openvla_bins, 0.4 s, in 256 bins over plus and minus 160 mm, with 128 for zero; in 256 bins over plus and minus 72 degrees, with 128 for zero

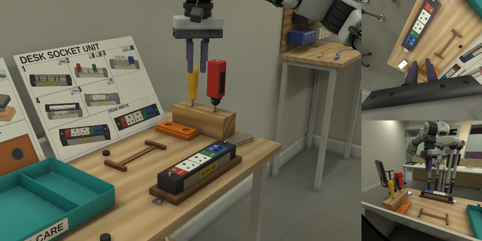R 38 -128 996, -1 94 35, -99 4 -15, 20. Base. Camera 1281, 1 -94 -35

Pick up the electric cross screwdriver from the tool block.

155 91 199 128 168 144 148 128 128 128
